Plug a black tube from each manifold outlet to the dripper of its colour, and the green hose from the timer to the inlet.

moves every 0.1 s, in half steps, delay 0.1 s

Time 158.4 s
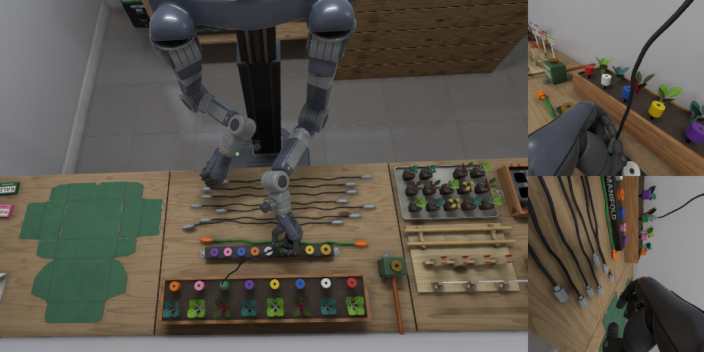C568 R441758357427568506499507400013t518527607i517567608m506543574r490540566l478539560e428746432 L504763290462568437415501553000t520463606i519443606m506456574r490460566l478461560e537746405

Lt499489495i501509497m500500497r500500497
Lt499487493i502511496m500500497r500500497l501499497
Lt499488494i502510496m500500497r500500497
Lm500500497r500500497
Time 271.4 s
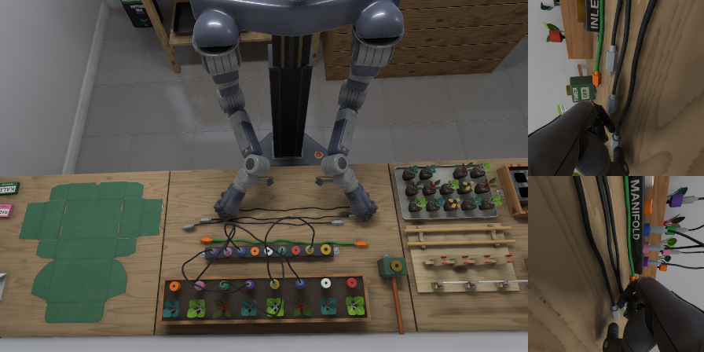C568 R449780335427568510493507401014t517527606i517567608m506544574r490540566l479539560e461746429 L586780331573568504499495600012t517473607i517434607m506457574r490460566l479461559e573746429

R500506502i500499500
hold
Li500499501
hold
Rt500504500i500496501 Lt500497500i500504501
Rt500505500 Lt500495500
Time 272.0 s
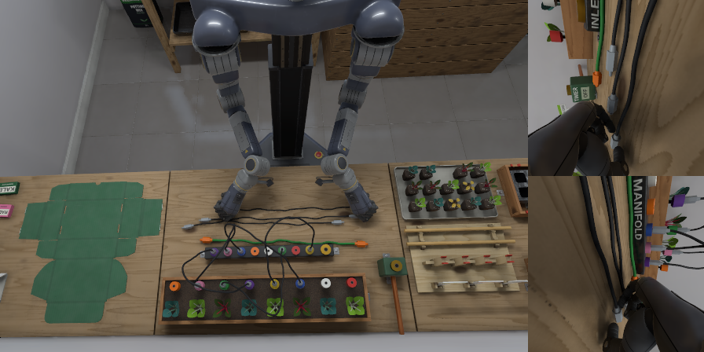C568 R449781335427568510493507400014t517527606i517567607m506544574r490540566l479539560e461746429 L586780331573568504499495600012t517473607i517434607m506457574r490460566l479461559e573746429

Ri501495500 Li500505500
Ri501495500 Li501506500
Rt500502500i501495500
Ri501495500 Lt500498500i500505500
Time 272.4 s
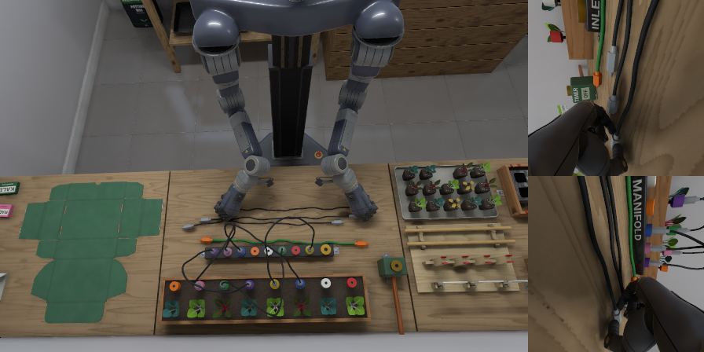C568 R450781334427568510493507400006t517532606i518563608m506544574r490540566l479539560e461746429 L585780330573569504499495600005t517468607i518439608m506457574r490460566l479461559e573746429

Rt500502500i500495500 Li500501500
Rt500502500i500498500 Lt501498497i501505497
Rt501503498i501496498 Lt502488492i503514491m500500497r500500498l500500498
Rt502512493i503487492m500500497r500501498l500500498 Lt503480487i505521486r500500497
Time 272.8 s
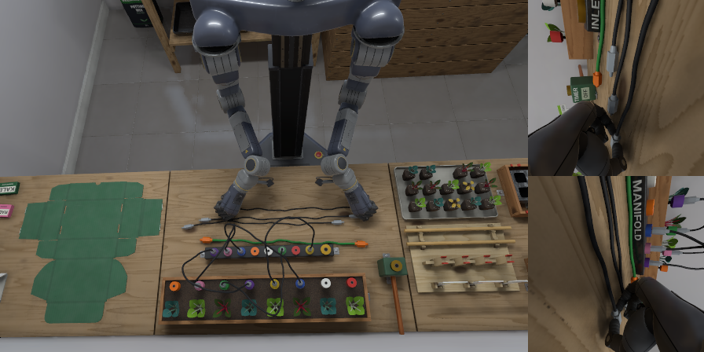C568 R450781334427568510493507400004t517533607i518561608m507544574r490540566l479539560e461746429 L585780331573569504499495600003t517467606i518440607m506457574r490460566l479461559e573746429

Rt503520487i505479486r500500497 Lt503479487m500500497l501500497
Rt502522486i504479486m500500497r500500497l500500497 Lt502478487i504520488m500500497r500500497
Ri504479487m500500497r500500497 Lt502479488i504519489m500500497r500500497l501499498
Rt502521487i504480488m500500497r500500497l501500498 Lt502481488i504518489m500500497l500500498
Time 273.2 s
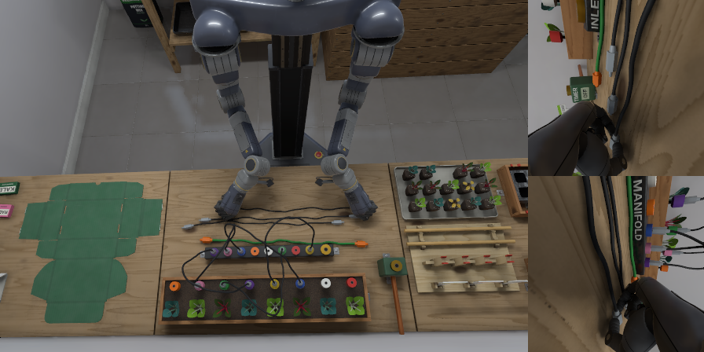C568 R450781334427568510493507400002t518534606i519559607m507544570r490540563l479539557e461746429 L585780331573569504499495600002t518466606i519442607m507457569r491460562l479460556e573746429

Rt502520487i504481488m500500497r500500497l501501498 Lt501483489i503517490m500500497r500500497l500500498
Rt502518488i504482489m500500497r500500497l500501498 Lt501485491i503515492m500500497l500500498
Rt501517489i503484490m500500497l500500498 Lt501487492i503513493m500500497r499500497l500499498
Rt501515491i503485492m500500497r500501497l500500498 Lt501488493i502512493m500500497r499499498l500499498
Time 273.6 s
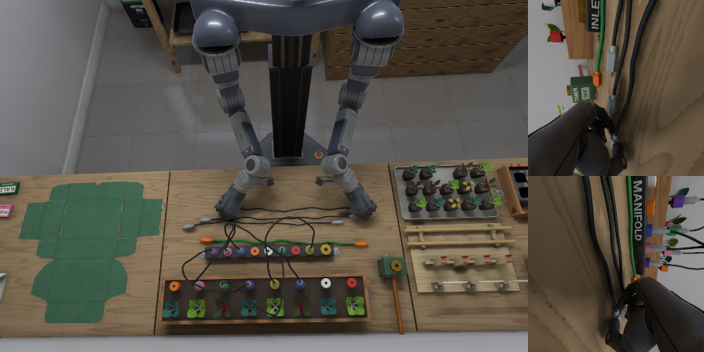C568 R450781334427568510493507400002t518534606i518559607m507544567r490540560l479540554e461746429 L585780331573569504499495600002t518466606i518442608m507457566r491460559l479460554e573746429

Rt501514491i503486492m500500497l500501498 Lt500489494i502511494m500499498
Rt501513492i502487493m500501498l500501498 Lt500490494i502510495r500499499l500499499
R498502504m500501498r499501499 L500500504m500499499r500499499l500499499
R500490504500500496500t501512493l500501499 L500490504502500504500t500491495
